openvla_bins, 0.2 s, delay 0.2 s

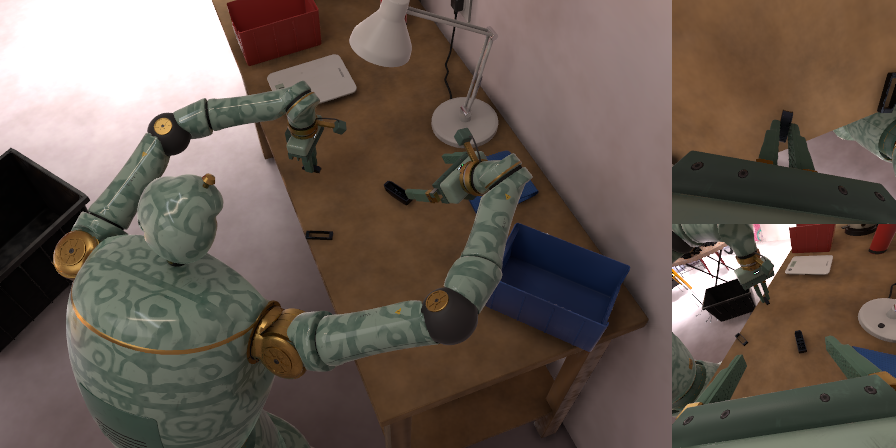R 195 -99 1341, -53 -8 85, 68 -63 36, 110. L -61 -145 1576, 9 58 81, -34 78 -52, 13. Camera 2053, -9 -57 -81

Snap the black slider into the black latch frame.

128 128 128 128 128 128 255 132 157 109 127 117 113 0
